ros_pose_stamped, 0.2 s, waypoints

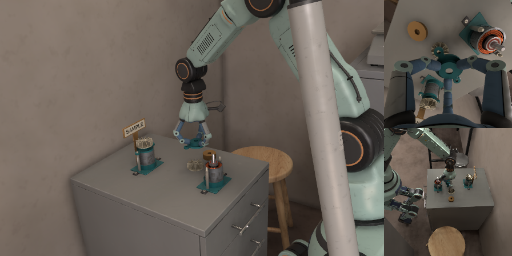R 485 11 105, 0 0 -100, -39 92 0, 34, tips 0 -23 132, 24 13 132, -22 12 132. Base. Camera -290 747 624, 67 -63 -40, -70 -71 -6
pose: {position: {x: 0.4851, y: 0.0106, z: 0.1051}, orientation: {x: -0.199, y: 0.980, z: -0.001, w: 0.002}}
gripper: {position: 0.0337}
thumb: {thumb_x: 0.0000, thumb_y: -0.0232, thumb_z: 0.1318}
index: {index_x: 0.0235, index_y: 0.0126, index_z: 0.1321}
middle: {middle_x: -0.0216, middle_y: 0.0121, middle_z: 0.1316}
base: {forward: 0.0000, left: 0.0000, turn_left: 0.000}

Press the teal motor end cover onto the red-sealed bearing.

pose: {position: {x: 0.4432, y: 0.0198, z: 0.1204}, orientation: {x: -0.278, y: 0.961, z: 0.000, w: -0.004}}
gripper: {position: 0.0193}
thumb: {thumb_x: 0.0000, thumb_y: -0.0119, thumb_z: 0.1253}
index: {index_x: 0.0059, index_y: 0.0021, index_z: 0.1218}
middle: {middle_x: -0.0060, middle_y: 0.0043, middle_z: 0.1218}
